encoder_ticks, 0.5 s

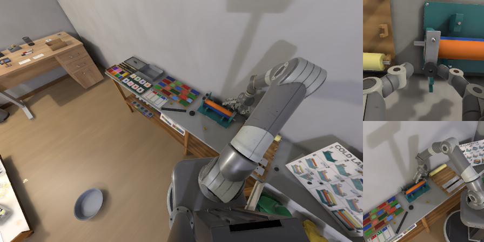R joints 46 49 16 88 -30 53 -84, 564 -355 128, 1 1 -100, 69 72 1, 40, tips 0 -30 176, 30 124 157, 0 33 179, -30 123 159. Torso joints 847. Base. Camera 8 151 897, 54 -5 -84, -8 -100 0
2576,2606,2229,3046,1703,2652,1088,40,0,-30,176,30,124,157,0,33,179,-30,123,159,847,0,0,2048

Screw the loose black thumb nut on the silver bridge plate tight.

2548,2598,2227,3060,1704,2644,1121,34,0,-29,176,30,124,157,0,27,178,-30,126,156,847,0,0,2047
